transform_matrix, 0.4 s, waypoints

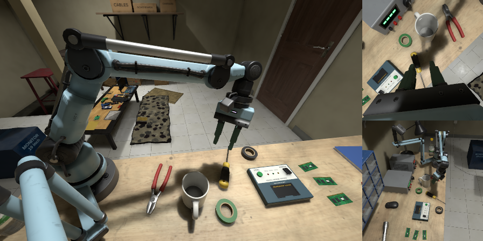R 350 -281 164, -34 -9 -94, -27 96 0, 36. Camera 61 -380 477, 55 55 -63, 71 -71 0
matrix: -0.903 -0.265 -0.337 0.350 -0.250 0.964 -0.090 -0.281 0.349 0.003 -0.937 0.164; gripper: 0.036

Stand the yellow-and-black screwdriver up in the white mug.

matrix: -0.796 -0.396 -0.457 0.422 -0.344 0.918 -0.198 -0.290 0.498 0.000 -0.867 0.072
